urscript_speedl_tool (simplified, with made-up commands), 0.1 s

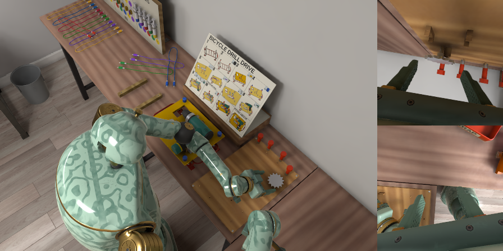R 210 1122 284, 0 100 0, -55 0 -84, 61. L 331 1284 581, 78 53 33, -40 0 92, 81. Base. Camera 1349, 0 83 56, 100 0 0

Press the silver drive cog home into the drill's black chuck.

right: speedl(in_tool([0.000, 0.000, 0.000, 0.00, 0.00, 0.00]), a=5)
right: rq_move(114)
left: speedl(in_tool([0.003, 0.000, 0.072, -0.02, -0.02, 0.03]), a=5)
left: rq_move(68)
set_base([0.000, 0.000, 0.00])
